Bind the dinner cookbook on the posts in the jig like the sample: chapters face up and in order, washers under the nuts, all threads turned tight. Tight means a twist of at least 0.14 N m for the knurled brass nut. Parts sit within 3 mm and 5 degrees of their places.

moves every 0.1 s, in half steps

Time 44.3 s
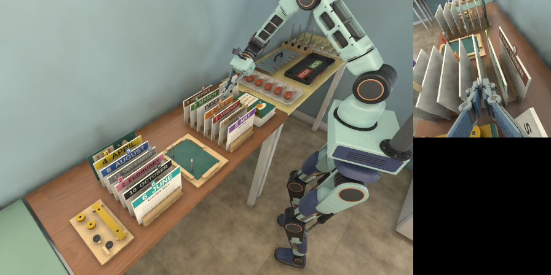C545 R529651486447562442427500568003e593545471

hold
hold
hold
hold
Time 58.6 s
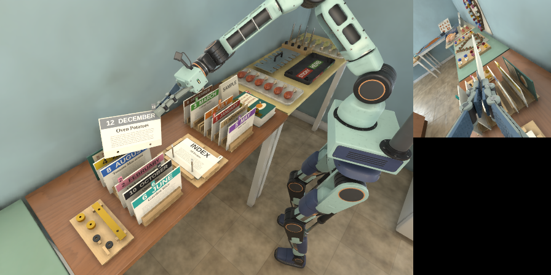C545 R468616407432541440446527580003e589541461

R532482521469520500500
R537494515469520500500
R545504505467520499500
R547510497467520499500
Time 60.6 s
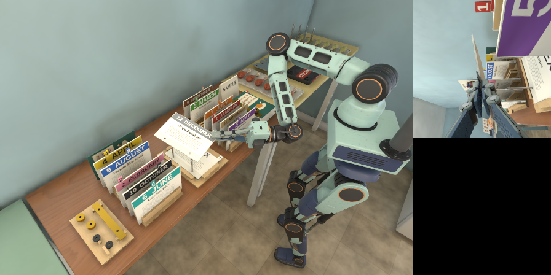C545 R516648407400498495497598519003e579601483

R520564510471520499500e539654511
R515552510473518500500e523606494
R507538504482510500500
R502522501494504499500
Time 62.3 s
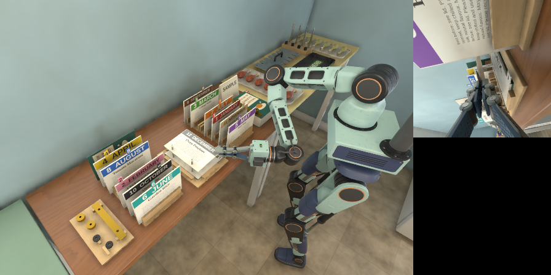C545 R520670408401504510504600506003e584630481

R498530499509500491500
R501524498509500491510
R501514498505500496507
hold
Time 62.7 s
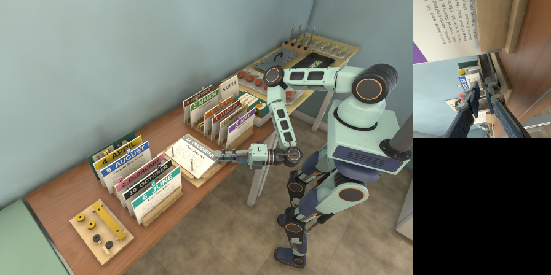C545 R520675408401509510510599512014e583631479

hold
hold
hold
R519498498
R539494498
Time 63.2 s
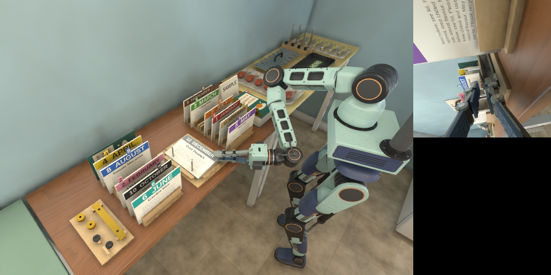C545 R521675408401509510510599512013e584631479

R554492496504496500500e500498500
R558490501509492500500e502490505
R560490511518486500500e521484529
R557490520524480501511e539474547
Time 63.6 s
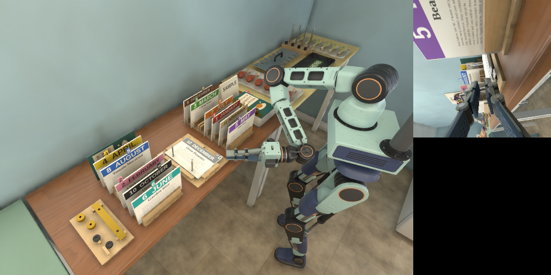C545 R533673408400509505509598519013e586629482

R557492529529476501500e541454555
R553496536530476502500e545442557
R550498542530476502500e536428548
R550500546530476499500
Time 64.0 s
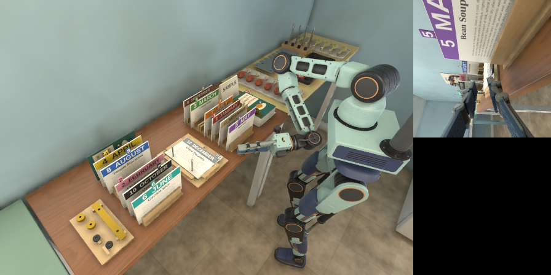C545 R545672416401508488503591541024e594617494

R548500547530476499500
R548496552530474502500
R545490552530474502500
R542486553531476500500
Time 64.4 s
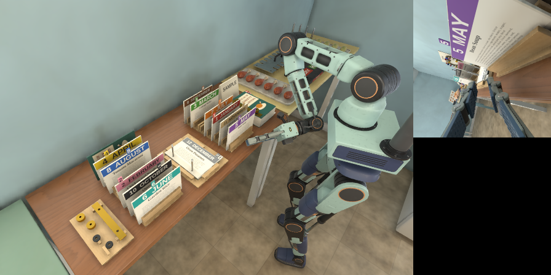C545 R556671427405512472493580560024e597596498

R540478552530476499500
R540470552529476501500
R539466551529476501500
R536462552530474502500
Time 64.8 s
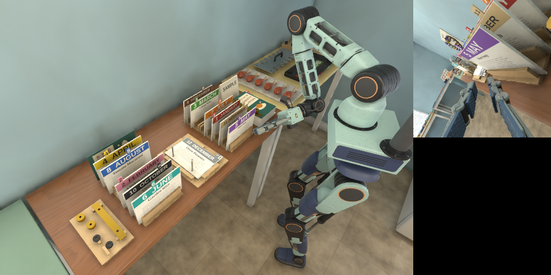C545 R565665438411520459481565574024e601572495

R532458551530474502500
R530458551531474500500
R524460553529476501500e513406448
R519460555529476501500
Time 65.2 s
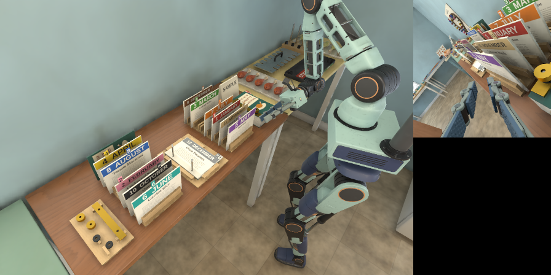C545 R572656449420530449466547582024e605550486

R508462554529474501500
R498464551530474502500
R484466548530476502500
R474468545529476501500
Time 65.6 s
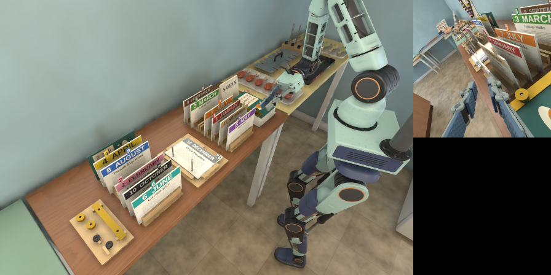C545 R572648460430542443450528582024e608536474

R467470542529476501500
R463474537530476502500
R460482529530476502500
R458488521529476501500
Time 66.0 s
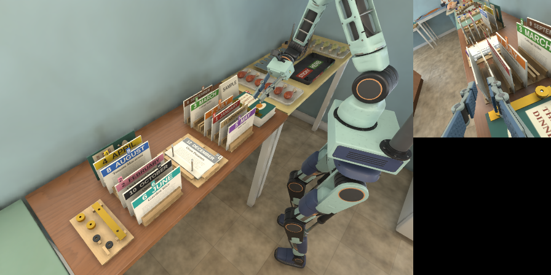C545 R564642468440555441435510575024e608529464

R463496510522482500500
R470500502515488501500
R482502500508494502500
R491502500504498500500
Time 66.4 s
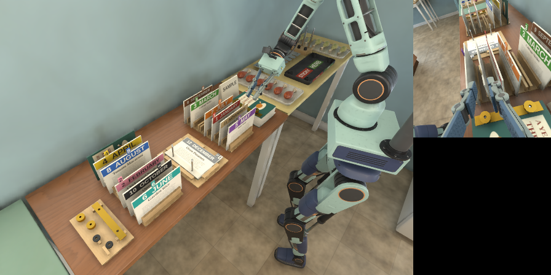C545 R558642470446562442427500568024e606528460

hold
hold
hold
R496510495
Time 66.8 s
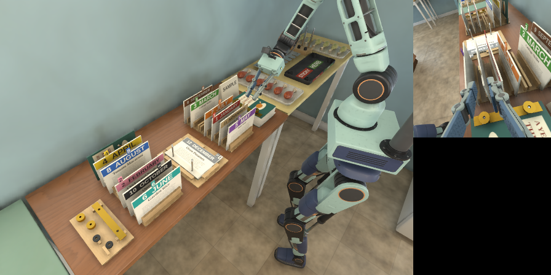C545 R557642469447562443427500568024e606528460

R489520490
R484530483499500502500
R480536478
R482532482
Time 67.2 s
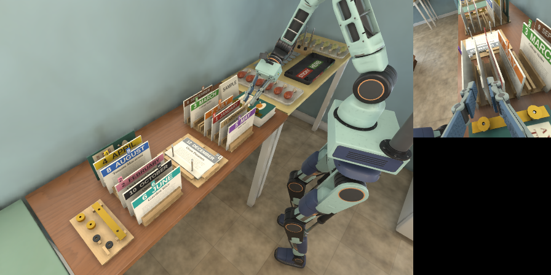C545 R554648466446561442427500568024e603531462

R487524486
R493512492
hold
hold
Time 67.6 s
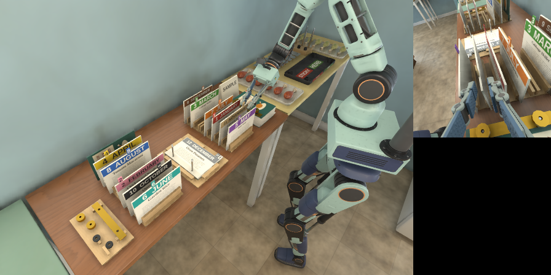C545 R552651464446561442427500568024e601532462

R502500501502500501476
hold
R500500500500500500500
hold
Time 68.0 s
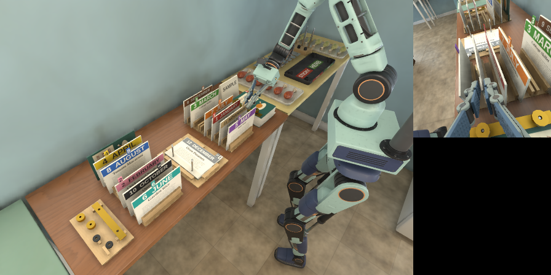C545 R552651464446562443427499568004e601532462

hold
hold
hold
hold
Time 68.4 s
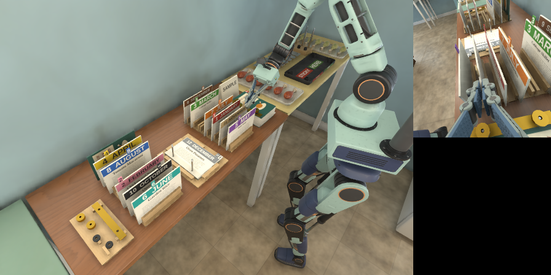C545 R552651464446562443427499568003e601532462

R500476500
R500450500
R498426499
R495418497497502501500
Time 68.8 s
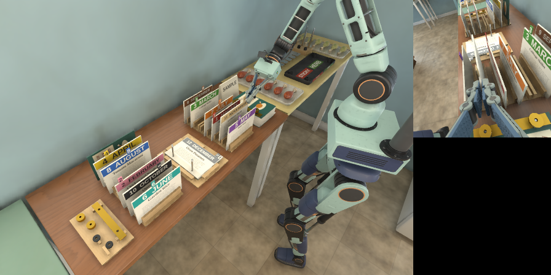C545 R552642464446562443427499568003e606526457

R485428490488506501500
R476444481479512501500
R463460472473518500500
R457472466470520501500
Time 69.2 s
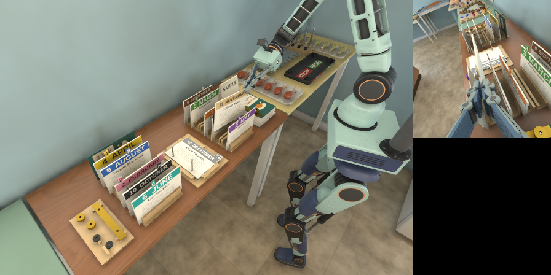C545 R547629461441555441433509574003e610522452

R450482463469522500500
R448488462469522500500
R447492459469522500500
R444496460469522500500e470514501
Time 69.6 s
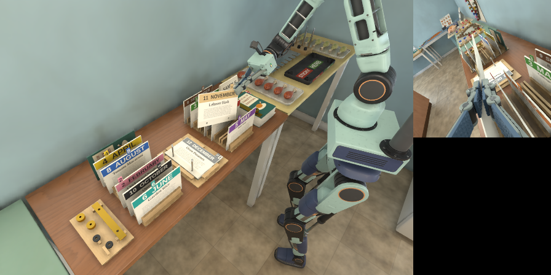C545 R536626452432541440446527580003e607524452

R444500455469522500500e467516499
R445500454469522500500
R453502451469522500500
R458502447469522500500
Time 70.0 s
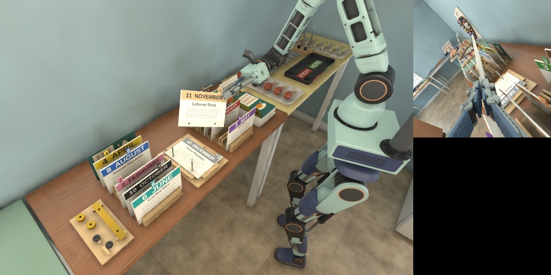C545 R524626442422528443459546579003e600527452

R462504442470522501500
R464504439470520501500
R469506439469520500500
R469506439469522500500
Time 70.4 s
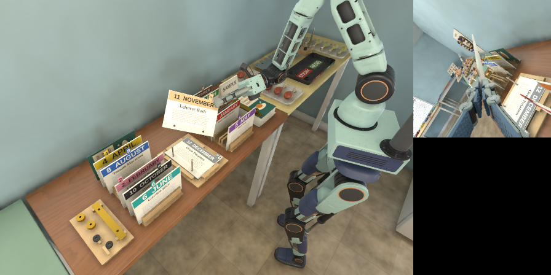C545 R516627429414516452472564572003e594531451

R471508438469522500500
R475510440470520498500
R478514446470520498500
R482516448469520500500e449544481
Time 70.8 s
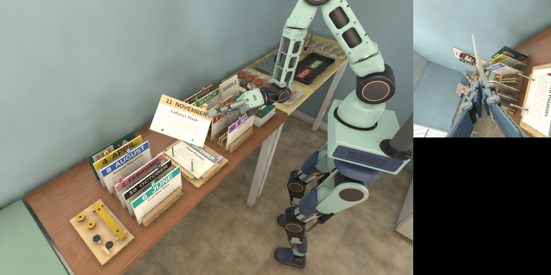C545 R511629416407507464483579559003e585538448

R488520453470520501500
R494526459470522501500
R507532470469522500500e447572506
R518540478469520500500e453590534
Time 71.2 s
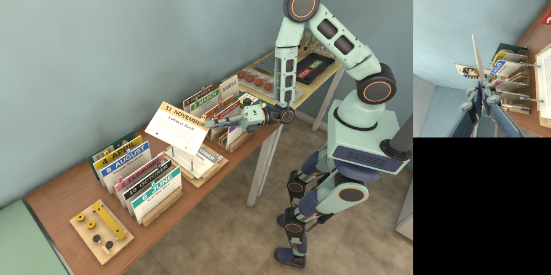C545 R510635407402501479492591541003e573550446

R527548491469520500500e460612560
R533556501469520500500e466636570
R532564508469520500500e478650569
R528572510470520501500e490660562
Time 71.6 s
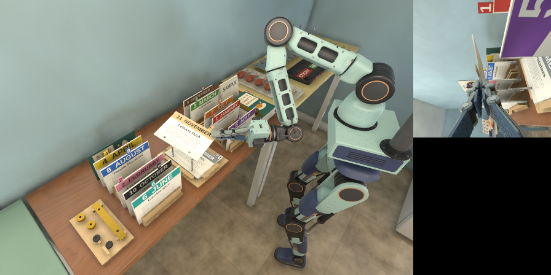C545 R516647407400499495498598519003e566578459

R520568508472518501500e506654553
R515558506473516500500e520634544
R510540503482510500500e521590533
R504524500493504501500e513548518
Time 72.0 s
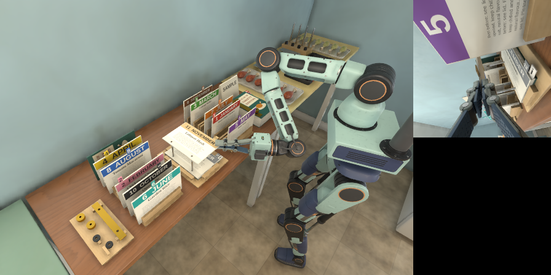C545 R520660409400499508499600501003e568606469

R500512500e510524512
R498506499498500499500e511518510
Re507508508
R500500500500500500500
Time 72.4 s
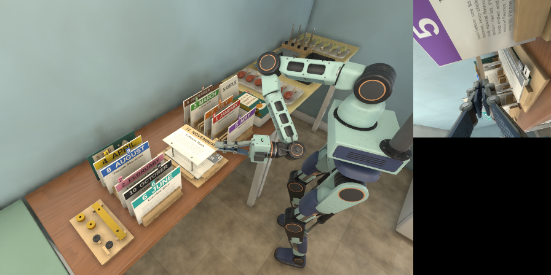C545 R519661408400499509499600500003e570611471

hold
hold
hold
R503502499e504510505
R503506499501502503500e509524509
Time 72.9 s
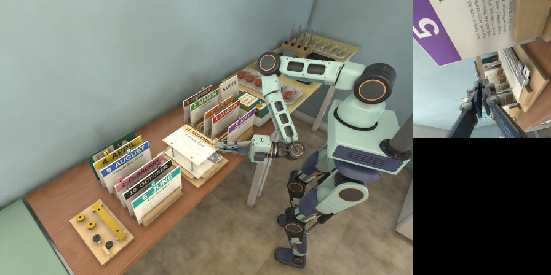C545 R520662408400500509500600500003e571611471

R500512500e510530507
R500520500502500501500e512528508
R500526500505500496500e517528515
R500530500509500491500e520530517
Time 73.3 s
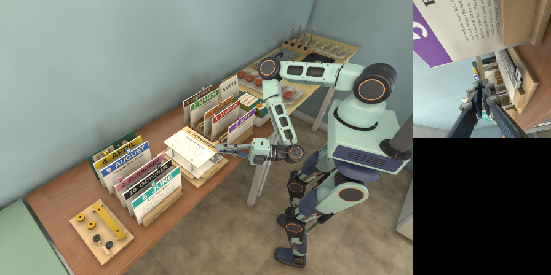C545 R520666408400500509500600502003e574618473

R500532500513500489500e518526514
R500530500512498490500e515520510
R499526497509500491500e511518506
R499522497506500492510e509514505
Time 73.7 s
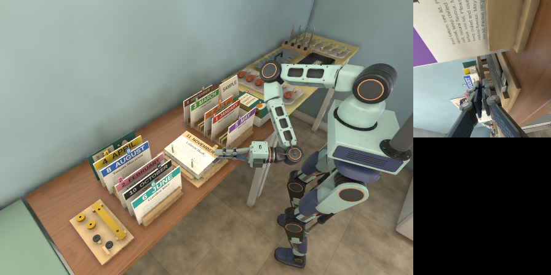C545 R520672408401506509507599510003e577623476

R500514500505500496507e507510504
hold
R500500500
hold
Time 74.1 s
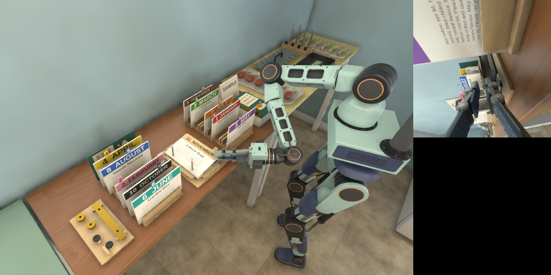C545 R520674408401508510509599512013e578624476

hold
hold
R520498497e513518509
R539496495e528534516
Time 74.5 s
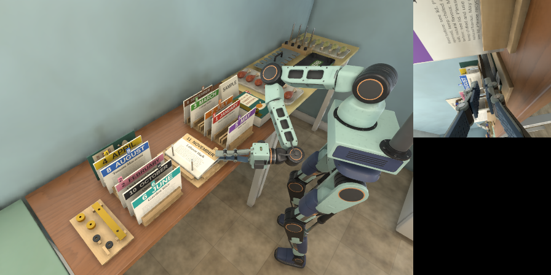C545 R522674408401509510510599512013e579625477

R547492495503498499500e533534519
R545488492509494500500e528524519
R531482489517486502500e509488518
R512476486524478501511e502460519
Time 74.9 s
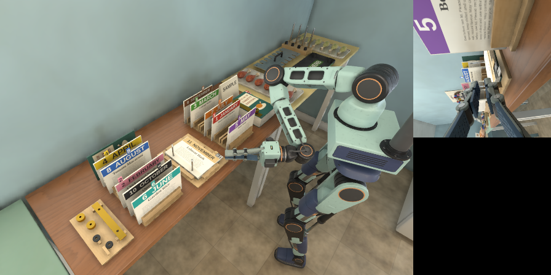C545 R530670406400508503508597522013e584629481

R496472482529476501500e490440515
R487470482530476502500e484428510
R478470477531474500500
R473470477530474499500
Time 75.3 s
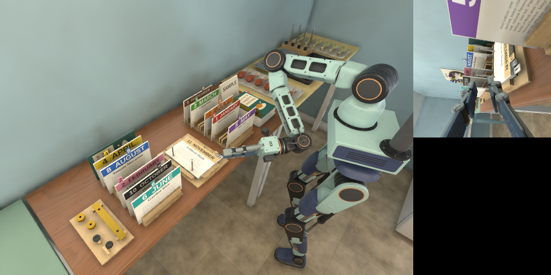C545 R527664401401509486502590544024e581614483

R470470480529476501500
R468470479529476501500
R466470478531474500500
R465472480531474500500
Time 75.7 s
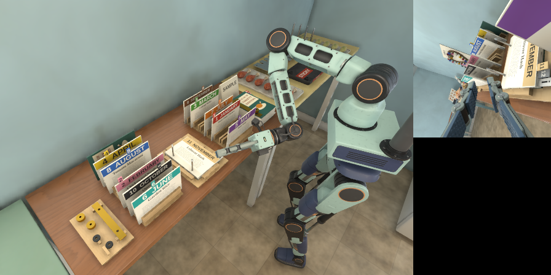C545 R520658397405513470491577563024e578592482

R465470480529476501500
R464470482530476499500
R464472482530476499500
R464472482530476499500
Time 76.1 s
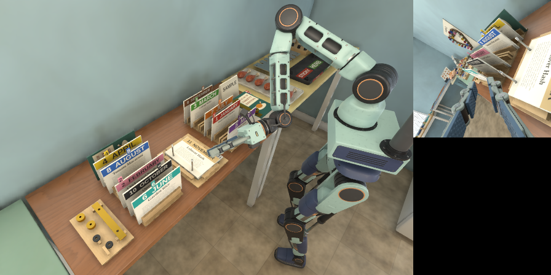C545 R512652393412520457478562575024e580570476

R462472483531476500500
R461474484531476500500
R461476489529474501500
R460478491529474501500
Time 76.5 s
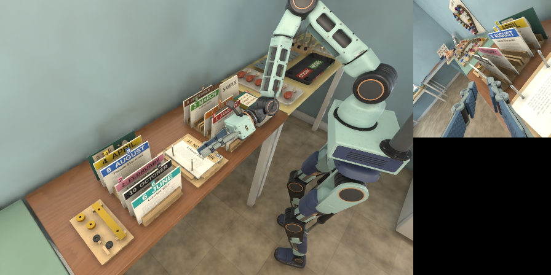C545 R503646389421530447463544582024e583553469

R458482494530476499500
R458484494530476499500
R457486496529476501500
R455488499530476502500
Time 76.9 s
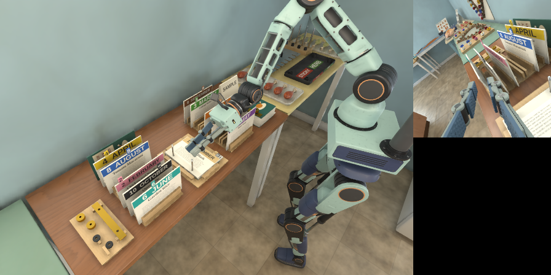C545 R494643388431542442447525581024e586546465

R458492499531474500500
R462494499530476499500e501542546
R468498501524480501500e499576572
R472500501520484501500
